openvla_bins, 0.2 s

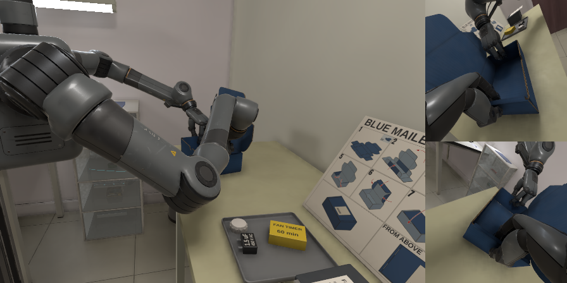R 34 72 911, -2 96 26, -41 -25 88, 5, tips 17 35 123, 24 56 125, 6 57 122, -14 42 56. L -59 -6 1097, 1 95 30, -80 -18 58, 6, tips 16 -34 122, 24 -52 124, 6 -62 123, -14 -43 57. Base. Camera 407, 4 -95 -32

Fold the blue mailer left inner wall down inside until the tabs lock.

128 128 128 128 128 128 0 128 128 128 128 128 128 128 128 128 128 128 128 128 132 129 137 116 139 1 129 128 128 129 127 128 128 127 129 128 128 128 128 128 128
